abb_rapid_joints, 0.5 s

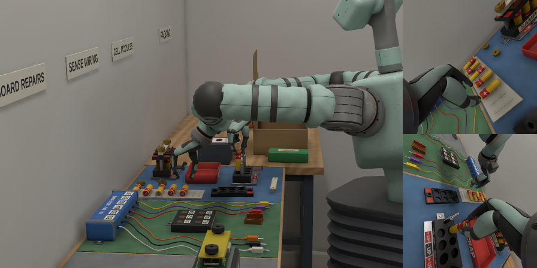R joints 87 42 -68 89 106 -63 9, 548 5 101, -1 0 -100, 33 95 0, 7, tips 13 25 104, 14 51 105, 5 38 52. L joints 93 61 -90 104 80 -91 130, 587 223 67, 0 0 -100, -86 -51 0, 16, tips 12 -20 104, 13 -59 105, 6 -36 63. Torso joints 188. Base. Camera -609 1670 588, 60 -77 -21, -79 -61 -2
T_ROB_R: MoveAbsJ [86.7,42.2,-67.6,89.2,106.4,-63.4,8.8], vmax, fine, tool0;
T_ROB_R: g_MoveTo 6.6;
T_ROB_R: Set_thumb [13.0,25.3,104.0];
T_ROB_R: Set_index [13.9,51.1,104.8];
T_ROB_R: Set_middle [5.4,37.8,52.5];
T_ROB_L: MoveAbsJ [93.3,61.2,-89.6,103.6,80.2,-91.4,130.4], vmax, fine, tool0;
T_ROB_L: g_MoveTo 15.7;
T_ROB_L: Set_thumb [12.2,-19.5,104.2];
T_ROB_L: Set_index [12.8,-59.3,105.4];
T_ROB_L: Set_middle [5.5,-36.4,62.6];
Set_torso [188.0];
Set_base [0.0,0.0,0.0];

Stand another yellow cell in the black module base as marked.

T_ROB_R: MoveAbsJ [86.6,41.7,-68.1,89.1,105.1,-63.1,9.3], vmax, fine, tool0;
T_ROB_R: g_MoveTo 0.0;
T_ROB_R: Set_thumb [15.0,36.3,101.0];
T_ROB_R: Set_index [15.2,40.7,101.3];
T_ROB_R: Set_middle [5.5,37.8,52.4];
T_ROB_L: MoveAbsJ [91.0,57.1,-90.1,99.1,77.3,-90.1,130.8], vmax, fine, tool0;
T_ROB_L: g_MoveTo 15.4;
T_ROB_L: Set_thumb [12.3,-19.3,104.2];
T_ROB_L: Set_index [12.7,-58.7,105.6];
T_ROB_L: Set_middle [5.5,-36.4,62.8];
